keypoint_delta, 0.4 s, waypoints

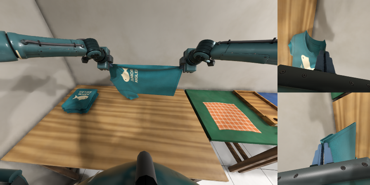R 263 234 538, 5 64 76, -4 77 -64, 5. L -179 234 567, 6 64 77, 4 -77 64, 4. Base. Head 3 39. Camera 1343, 0 63 78, 100 0 0

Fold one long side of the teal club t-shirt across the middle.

R496544446500509494501501499 L496544446499507496499500501 B500500500 E501500
